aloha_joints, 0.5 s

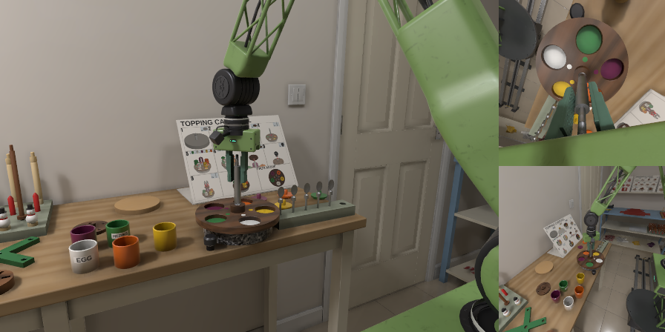R joints -16 25 124 0 31 63, 648 170 134, 0 0 -100, 73 68 0, 25. Torso joints 611. Base. Camera -107 529 376, 86 -45 -23, -46 -89 0
[-0.281, 0.441, 2.160, 0.003, 0.545, 1.103, 0.24, 0.611, 0.000, 0.000, 0.000]

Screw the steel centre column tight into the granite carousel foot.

[-0.283, 0.441, 2.160, -0.004, 0.545, 0.290, 0.24, 0.611, 0.000, 0.000, 0.000]
